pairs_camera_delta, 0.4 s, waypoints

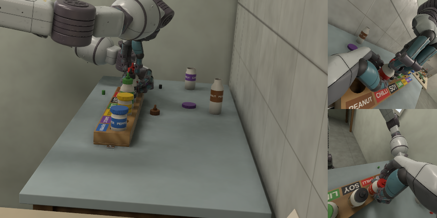R -118 -155 1872, -6 95 29, -60 -27 75, 33, tips 21 31 153, 34 85 154, 9 84 155. L -120 -89 1898, -31 54 -78, -95 -14 27, 41, tips 21 -27 153, 34 -88 154, 9 -89 154. Base. Camera 554, 7 -95 -29

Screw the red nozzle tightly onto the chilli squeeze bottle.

R: position x=+0 y=+0 z=+0 rotation rx=-0.6 ry=-1.4 rz=-0.5 grip=-18 thumb thumb_x=+1 thumb_y=+12 thumb_z=-2 index index_x=-1 index_y=-7 index_z=-1 middle middle_x=+0 middle_y=-8 middle_z=-2 | L: position x=+0 y=+0 z=+0 rotation rx=+0.1 ry=-0.8 rz=-0.3 grip=-15 thumb thumb_x=+2 thumb_y=-24 thumb_z=-6 index index_x=-2 index_y=+12 index_z=-2 middle middle_x=-1 middle_y=+13 middle_z=-4 | base forward=+0 left=+0 turn_left=+0.0
